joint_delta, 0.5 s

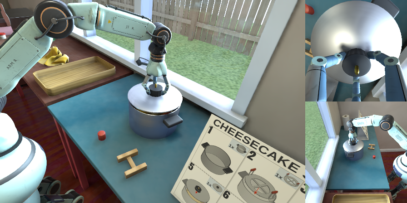R joints 43 37 64 5 73 -14, 447 -410 201, 0 -1 -100, 86 -50 0, 57, tips 0 -36 146, 32 19 146, -32 19 146. Torso joints 274. Base. Camera -197 -688 646, 74 33 -59, 45 -89 6

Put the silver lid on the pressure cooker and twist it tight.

R498509521500468499485t500531486i459476476m540476476 B500500500
